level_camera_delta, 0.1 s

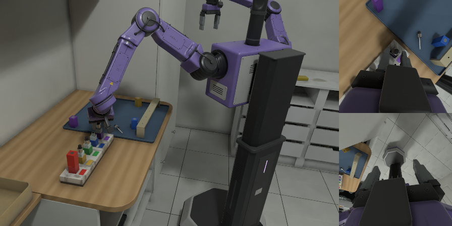R 242 285 1633, 0 100 0, 84 0 54, 94. L -257 603 1019, -22 82 53, 92 0 38, 32. Base. Camera 704, 3 46 89, 100 -6 0

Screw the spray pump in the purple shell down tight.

R500500501500500500500 L499497504481490492500 B500500500
